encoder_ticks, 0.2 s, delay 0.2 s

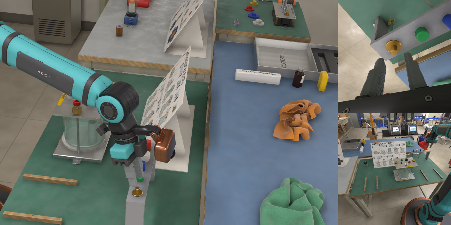R joints 39 0 101 1 64 -3, 566 -412 959, 21 -16 -96, 60 80 0, 30. Camera 334 -1427 1841, 24 80 -54, 97 -24 7
2497,2045,3197,2057,2772,2018,30

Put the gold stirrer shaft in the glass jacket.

2498,2047,3223,2058,2740,2016,30
